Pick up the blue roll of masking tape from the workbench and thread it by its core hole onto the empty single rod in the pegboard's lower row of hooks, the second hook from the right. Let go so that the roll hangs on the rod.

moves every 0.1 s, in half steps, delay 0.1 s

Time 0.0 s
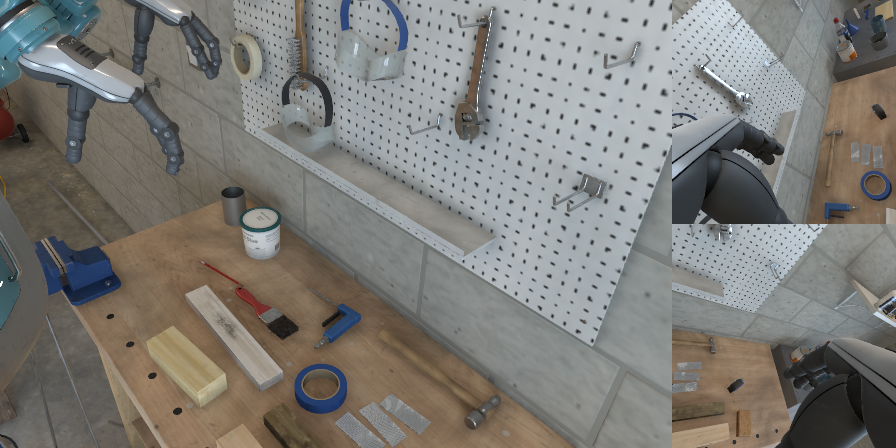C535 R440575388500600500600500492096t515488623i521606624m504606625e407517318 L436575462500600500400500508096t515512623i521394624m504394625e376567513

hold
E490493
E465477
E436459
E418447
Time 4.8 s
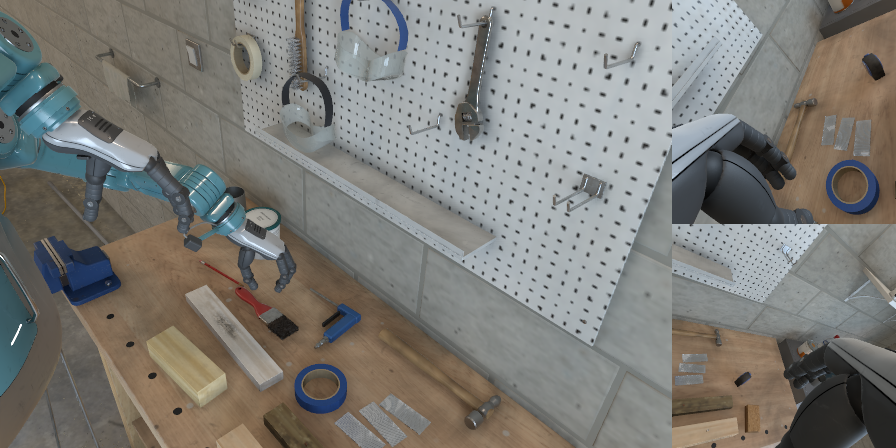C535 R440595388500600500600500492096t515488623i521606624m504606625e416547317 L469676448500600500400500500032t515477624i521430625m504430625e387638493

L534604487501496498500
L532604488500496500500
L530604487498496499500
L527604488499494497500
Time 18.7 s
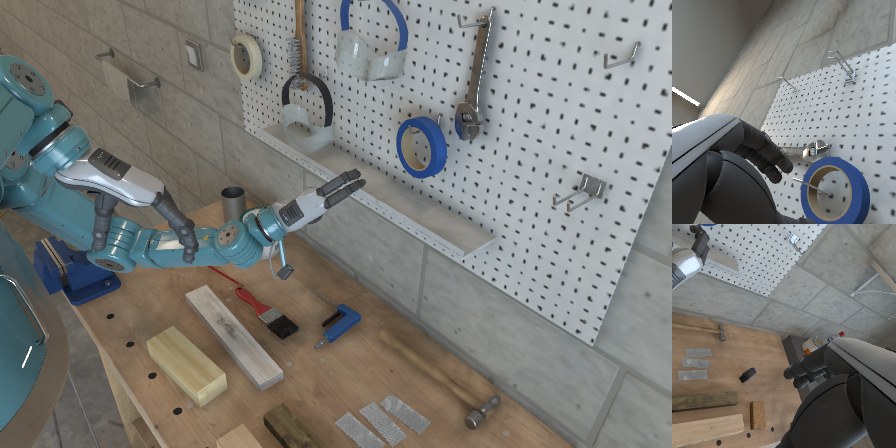C535 R440606388500600500600500492096t515488623i521606624m504606625e418562317 L506630464575496565460577551048t515485624i521422625m504422625e393666468

hold
hold
hold
hold
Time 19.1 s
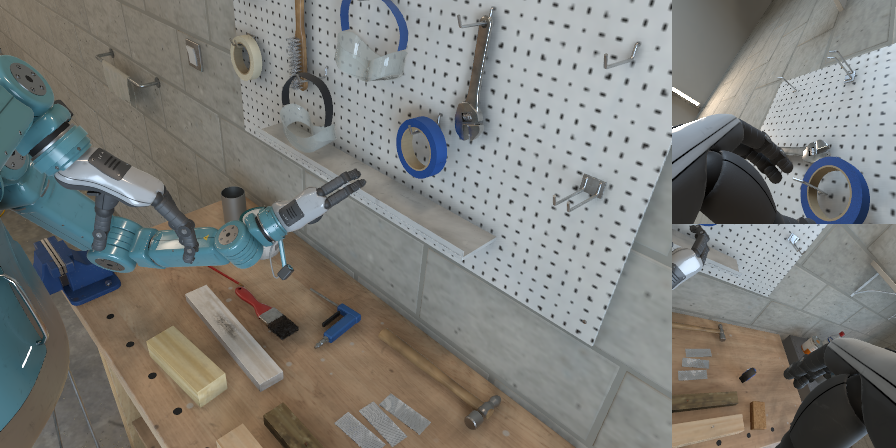C535 R440606388500600500600500492096t515488623i521606624m504606625e418562317 L506630464575496565460577551048t515485624i521422625m504422625e393666468

done
